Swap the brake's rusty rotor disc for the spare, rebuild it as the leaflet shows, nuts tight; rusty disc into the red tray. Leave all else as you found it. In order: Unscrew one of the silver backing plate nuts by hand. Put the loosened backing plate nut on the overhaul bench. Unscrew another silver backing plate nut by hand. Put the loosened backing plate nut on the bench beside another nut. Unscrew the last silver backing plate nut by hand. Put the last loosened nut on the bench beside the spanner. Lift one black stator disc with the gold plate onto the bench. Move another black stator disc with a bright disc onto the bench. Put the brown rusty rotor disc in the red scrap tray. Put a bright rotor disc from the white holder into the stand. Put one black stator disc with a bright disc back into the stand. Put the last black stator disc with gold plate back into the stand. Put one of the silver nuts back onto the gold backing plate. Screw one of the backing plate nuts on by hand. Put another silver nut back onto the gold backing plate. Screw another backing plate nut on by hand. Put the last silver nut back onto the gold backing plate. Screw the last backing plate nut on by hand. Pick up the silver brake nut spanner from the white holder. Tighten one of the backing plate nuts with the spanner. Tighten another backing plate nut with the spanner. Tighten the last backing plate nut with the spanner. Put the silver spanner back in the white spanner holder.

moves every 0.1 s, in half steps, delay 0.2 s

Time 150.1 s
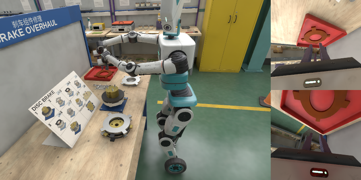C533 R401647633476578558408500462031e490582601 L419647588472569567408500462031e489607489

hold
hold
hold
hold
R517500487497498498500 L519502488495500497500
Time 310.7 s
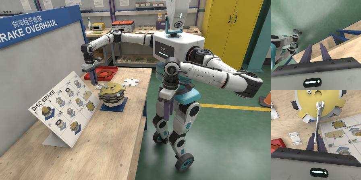C533 R418642500500600500445500416012e458573563 L533632394500600500448500415036e605584383

R511500513500516500500
R517500522500526500500
R524500526501532498500
R534498536504538498500
R538498538505538496500
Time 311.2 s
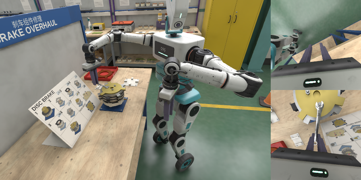C533 R419642501499600499438498422013e458572567 L533633394500600500448500415036e605584383

R542500536503538495500
R545500533503540495500
R548500533504540493500
R548498528504538493500
R550498525504538493500
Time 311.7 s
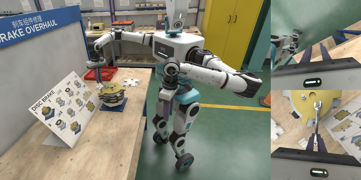C533 R425642507497600498416497446014e459571577 L533633394500600500448500415036e605584383

R551498523504538493500e507488520
R555500520502538492500
R557500517502538492500
R555500513502534492500
R552500510502530492500
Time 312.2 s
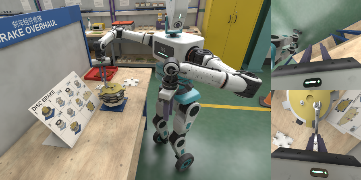C533 R434642512497600499402497479014e461568584 L533633394500600500448500415036e605584383

R544500507502522492500
R541500505502516492500
hold
R529500503
hold
